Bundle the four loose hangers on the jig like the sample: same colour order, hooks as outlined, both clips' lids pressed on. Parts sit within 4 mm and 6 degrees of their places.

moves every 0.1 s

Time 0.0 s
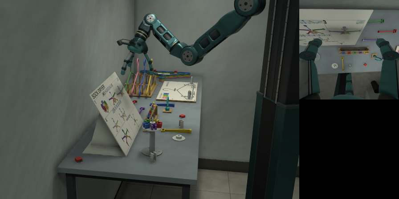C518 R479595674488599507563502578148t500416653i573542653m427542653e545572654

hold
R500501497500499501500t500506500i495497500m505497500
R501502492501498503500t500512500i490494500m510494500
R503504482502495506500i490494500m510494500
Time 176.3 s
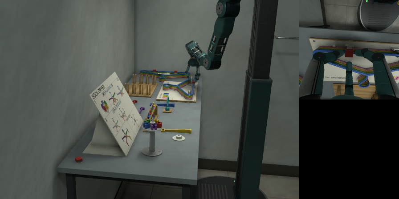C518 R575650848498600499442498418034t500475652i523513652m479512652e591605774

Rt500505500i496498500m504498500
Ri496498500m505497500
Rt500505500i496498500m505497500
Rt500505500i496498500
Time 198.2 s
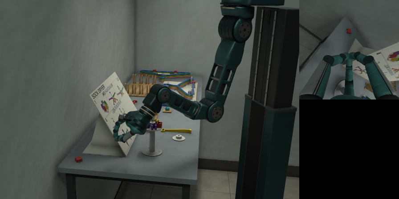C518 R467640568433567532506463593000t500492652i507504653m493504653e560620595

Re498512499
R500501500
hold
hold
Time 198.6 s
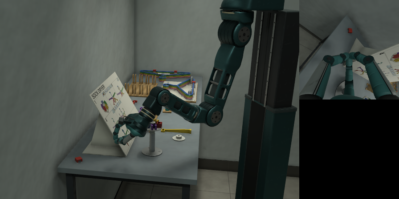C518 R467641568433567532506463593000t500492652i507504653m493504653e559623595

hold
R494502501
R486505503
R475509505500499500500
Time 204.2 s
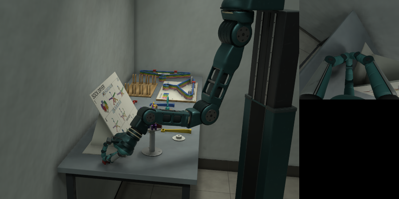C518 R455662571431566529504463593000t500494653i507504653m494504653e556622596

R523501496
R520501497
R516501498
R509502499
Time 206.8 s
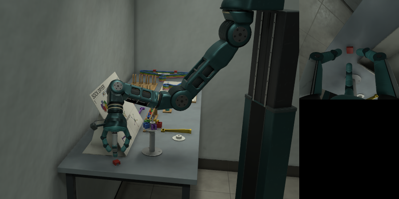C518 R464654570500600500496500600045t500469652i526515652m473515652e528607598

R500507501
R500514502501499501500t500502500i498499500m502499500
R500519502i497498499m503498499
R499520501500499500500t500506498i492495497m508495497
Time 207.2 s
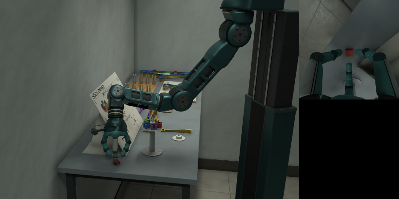C518 R464659570500600501496499600042t500471652i525515652m475515652e528608598

R500519501t500501500i499499500m501499500
R500515500t500505498i494497498m506497498
R500509500t500498502i503502502m497502502
hold
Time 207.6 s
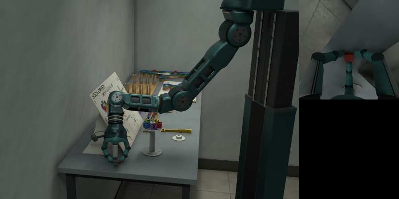C518 R464665570500600500495500600034t500474652i521512651m478512651e528608598

hold
Rt500502500i499499501m501499501
Rt500506499i496498500m504498500
Rt500506500
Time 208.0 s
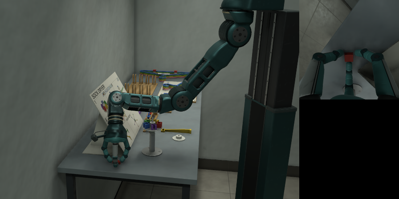C518 R464665570500600500495500600035t500474653i522513653m477513653e528608598

Rt500505500i495497500m505497500
Rt500501499i498499499m502499499
Rt500505498i492495497m508495497
Rt500510495i487492493m513492493
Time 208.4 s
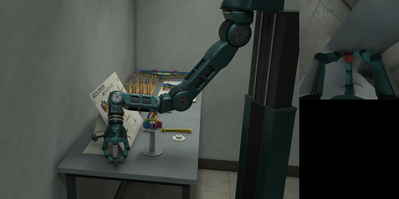C518 R464665570500600500495500600026t500478652i518511652m482511652e528608598

Rt500513495i484491492m516491492
hold
Rt500510496i487492494m511494495
Rt500507497i490494495m508495496
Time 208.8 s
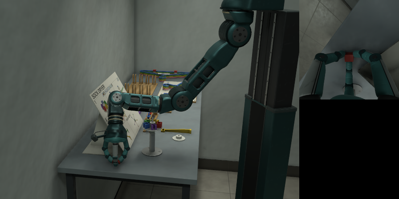C518 R464665570500600500495500600024t500479652i518510652m483510651e528608598

Rm508495497
Ri490493495
R500499500t500508497i490493495
R500494500
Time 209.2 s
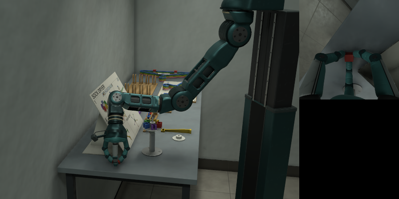C518 R464665570500600500495500600024t500479652i518510652m483510652e528608598

R500487500
R501479499499499501500
R503471498499499503500
R506466497498499506500i490493495m508495496
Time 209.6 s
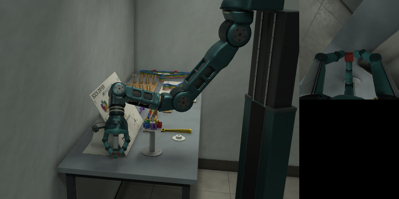C518 R464654570496600499494501600024t500479652i518510652m483510652e529609598

R509464494496498509500i489492494m509494495
R513461490493496514500t500510496i488491494m511493494
R518458488492495519500t500511495i486490492m512492493
R521457486491495522500t500512495i486490492m512492493
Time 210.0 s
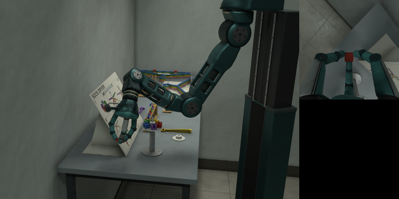C518 R470637565473595488487509599024t500479652i518510652m484510651e538615599

R521458485490495523500i486490492m512492493
R521459485490495523500i486490492m512492494
R520462485491495523500i486489492m512492494
R516469487492495520500i486489492m512492494
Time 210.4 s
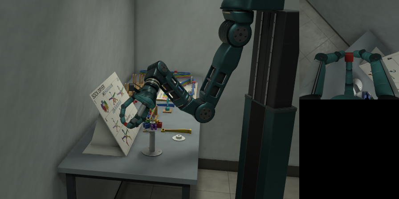C518 R478619558444578472475516596023t500479652i518510652m484509651e552622601

R513476490493496516500i486489492m512492494
R509484493495498511500t500510496i489490494m510493495
R505490495497499507500t500508497i490491495m508494496
R502495498i491491495m507495496
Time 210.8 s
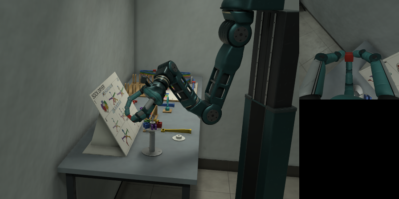C518 R481612555434567466470518594024t500479652i518510652m483510651e559624602

Ri491491495m507495496
Ri491491495m507495496
Ri491491495m507494496
Ri491491495m507494497
Ri491491495m507494497
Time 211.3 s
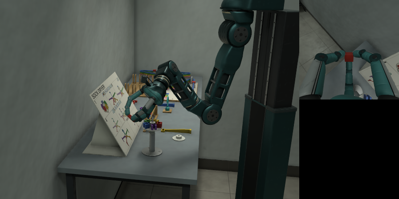C518 R482612556434567466470518594024t500479652i518510652m483510651e560624602

Ri491491495m507494497
Ri491491495m507494496
Ri491491495m507494496
Ri491491495m507494496 B500500497
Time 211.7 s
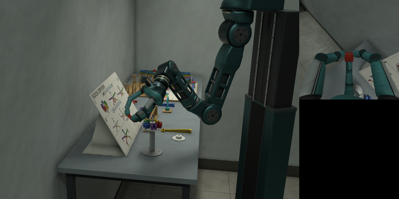C518 R481612556434567466470518594024t500479652i518510652m483510651e560624602

Ri491491495m507494497 B500500492
Ri491491495m507495497 B500500485
Ri491490495m506495497 B500500480
Rt500509496i491490495m507494496 B500500475
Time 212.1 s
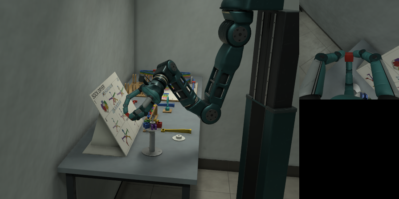C518 R479612561432567469474518595024t500479652i518510652m483510652e559624604

R499500501i491490495m507494496 B500500470
Ri491490495m507494496 B500500464
Ri491490495m506495497 B500500459
Ri491490495m506495497 B500500455
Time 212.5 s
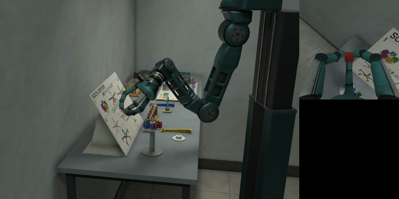C518 R474612576429567477485518597024t500479652i518510652m483510652e558624608

Ri491490495m506495497 B500500450
Ri491490495m506495497 B500500446
Ri491490495m506495497 B500500441
Ri491490495m506495497 B500500437
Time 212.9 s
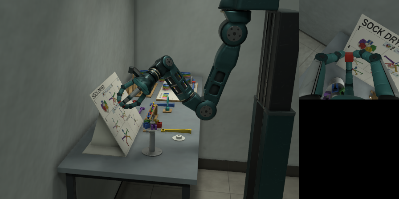C518 R470612595427567488500518598024t500479652i518510652m483510652e558624615

Ri491490495m506495497 B500500433
R500500501i491490495m506495497 B500500430
Ri491490495m506495497 B500500428
Ri491490495m506495497 B500500425
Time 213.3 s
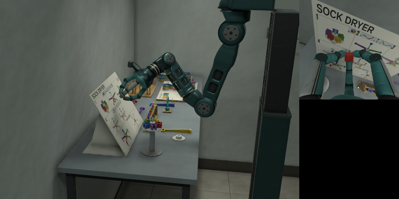C518 R469612623426567503520518596024t500479652i518510652m483510652e560624624

Ri491490494m506495497 B500500421
Ri491490494m506495497 B500500419
Ri491490494m506495497 B500500418
Ri492490495m506495497 B500500417
